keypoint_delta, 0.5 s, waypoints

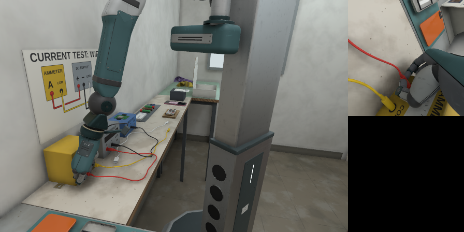R -259 392 533, -27 88 39, -18 35 -92, 0, tips 21 35 106, 19 54 109, 6 45 63. Base. Camera 412, 1 33 94, 100 -4 0

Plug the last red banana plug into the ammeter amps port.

R500499499501499504499502496t500497501i500502500m500500500 B500500500
